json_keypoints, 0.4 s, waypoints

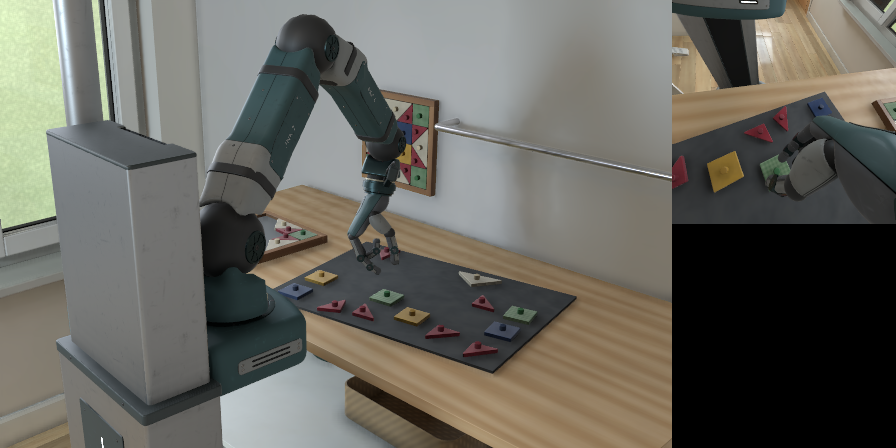R 492 110 86, 17 -54 -82, -65 57 -50, 12, tips 15 28 124, 15 66 125, 6 43 74. Base. Camera -555 -965 710, 61 71 -34, 76 -65 0
{"arm": {"points": [472.6, 175.4, 184.9, 502.8, 101.3, 94.0, 482.0, 119.6, 77.9], "thumb": [15.3, 27.6, 124.2], "index": [15.1, 66.3, 125.2], "middle": [6.2, 43.0, 74.3]}, "base": [0.0, 0.0, 0.000]}

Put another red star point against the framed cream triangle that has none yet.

{"arm": {"points": [468.1, 62.7, 194.4, 494.9, 15.6, 86.2, 465.9, 27.3, 78.7], "thumb": [15.4, 27.7, 124.2], "index": [15.0, 66.8, 125.1], "middle": [6.1, 43.2, 74.6]}}
